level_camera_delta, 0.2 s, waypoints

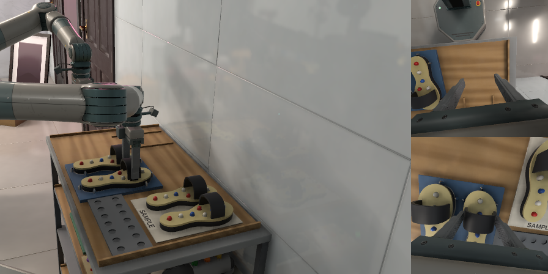R -211 658 1287, -1 100 0, 45 0 -89, 87. L -449 591 1584, 0 100 0, -50 0 87, 86. Base. Camera 726, 3 38 93, 100 -7 0

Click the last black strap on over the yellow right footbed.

R500509500500500500490 L500500500500500500500 B500500500
